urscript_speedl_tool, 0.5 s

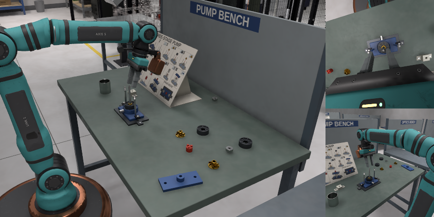R -134 530 1237, -28 95 -16, -49 0 87, 36. Camera 694, 0 47 88, 100 0 0

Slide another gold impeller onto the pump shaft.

speedl(in_tool([-0.093, -0.188, 0.038, -0.01, -0.25, -0.01]), a=5)
rq_move(173)
